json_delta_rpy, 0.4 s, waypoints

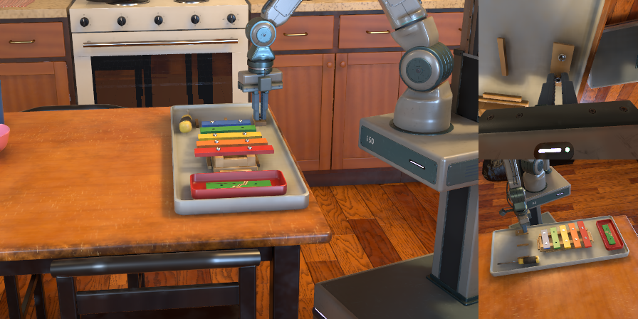R 424 -224 51, 1 0 -100, -99 10 -1, 10. Camera 1244 1421 630, -39 -85 -36, -91 42 -1

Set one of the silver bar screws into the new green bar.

{"arm": {"position": {"x": 0.1, "y": -0.2, "z": 16.3}, "grip": 0.00}}
